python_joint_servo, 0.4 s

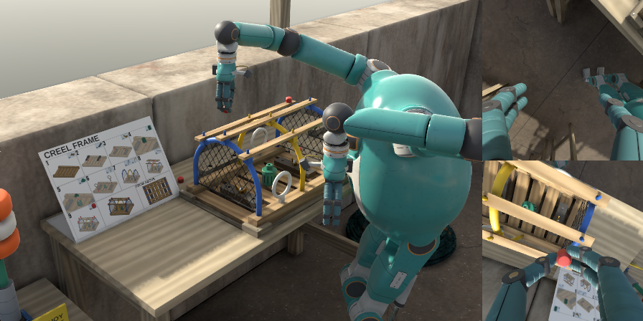R joints 118 36 -75 60 106 -104 -20, 535 -57 356, 0 -1 -100, 31 95 0, 13, tips 0 -16 145, 12 14 146, -12 16 146. L joints 85 122 -65 130 -66 88 -69, 269 414 265, 0 1 -100, -16 -99 -1, 110, tips 0 65 145, 12 -63 146, -12 -63 147. Torso joints 477. Base. Camera 491 1551 955, 0 -90 -44, -100 0 0
right.servo_j([2.052, 0.628, -1.301, 1.044, 1.857, -1.815, -0.354])
right.gripper.move(0.013)
right.move_thumb(0.000, -0.016, 0.145)
right.move_index(0.012, 0.014, 0.146)
right.move_middle(-0.012, 0.016, 0.146)
left.servo_j([1.486, 2.131, -1.135, 2.274, -1.150, 1.537, -1.203])
left.gripper.move(0.110)
left.move_thumb(0.000, 0.065, 0.145)
left.move_index(0.012, -0.063, 0.146)
left.move_middle(-0.012, -0.063, 0.147)
torso.move(0.477)
base.move(0.000, 0.000, 0.000)

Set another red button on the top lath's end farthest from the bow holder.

right.servo_j([2.070, 0.490, -1.319, 0.896, 1.841, -1.791, -0.371])
right.gripper.move(0.000)
right.move_thumb(0.000, -0.005, 0.141)
right.move_index(0.012, 0.004, 0.143)
right.move_middle(-0.012, 0.007, 0.143)
left.servo_j([1.487, 2.135, -1.135, 2.275, -1.148, 1.536, -1.204])
left.move_thumb(0.000, 0.065, 0.146)
left.move_middle(-0.012, -0.063, 0.146)
